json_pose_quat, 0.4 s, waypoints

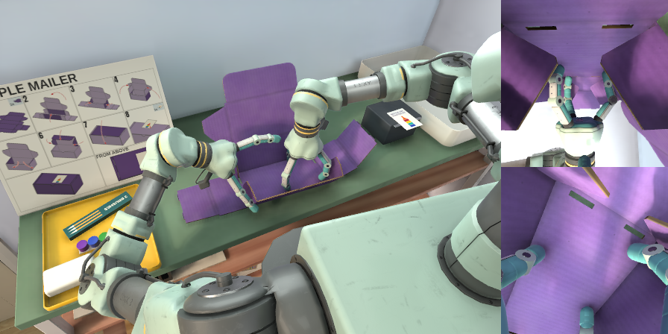R 486 -51 16, 0 0 -100, -100 -9 0, 100, tips 0 -56 146, 52 30 145, -48 31 145. L 487 64 77, 8 -86 -50, 85 32 -42, 142, tips 0 106 129, 99 -50 128, -74 -43 143. Base. Camera -54 230 665, 67 -18 -73, -26 -97 0
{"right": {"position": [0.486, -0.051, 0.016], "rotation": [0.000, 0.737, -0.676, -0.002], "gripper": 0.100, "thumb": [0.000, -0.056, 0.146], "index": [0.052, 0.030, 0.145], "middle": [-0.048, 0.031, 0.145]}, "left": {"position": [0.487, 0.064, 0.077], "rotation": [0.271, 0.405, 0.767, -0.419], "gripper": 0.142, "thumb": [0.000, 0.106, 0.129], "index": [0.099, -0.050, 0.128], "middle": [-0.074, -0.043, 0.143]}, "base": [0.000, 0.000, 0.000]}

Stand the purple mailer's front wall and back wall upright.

{"right": {"position": [0.485, -0.052, 0.001], "rotation": [0.000, 0.737, -0.676, 0.000], "gripper": 0.085, "index": [0.047, 0.027, 0.147], "middle": [-0.046, 0.027, 0.146]}, "left": {"position": [0.489, 0.063, 0.082], "rotation": [0.268, 0.397, 0.770, -0.421], "thumb": [0.000, 0.104, 0.131], "index": [0.090, -0.053, 0.133], "middle": [-0.075, -0.043, 0.143]}}
